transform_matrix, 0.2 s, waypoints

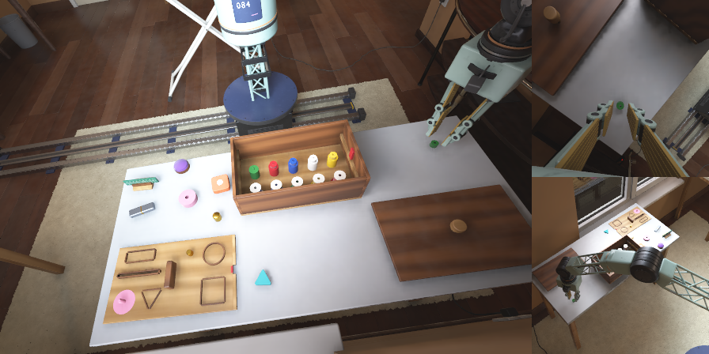R 944 459 797, 0 0 -100, -88 -48 0, 35. Camera 1353 -27 1363, -54 -2 -84, 13 99 -10
matrix: 0.481 -0.877 -0.001 0.944 -0.877 -0.481 -0.004 0.459 0.003 0.003 -1.000 0.797; gripper: 0.035

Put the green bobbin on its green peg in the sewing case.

matrix: 0.481 -0.877 -0.001 0.944 -0.877 -0.481 -0.003 0.459 0.002 0.002 -1.000 0.782
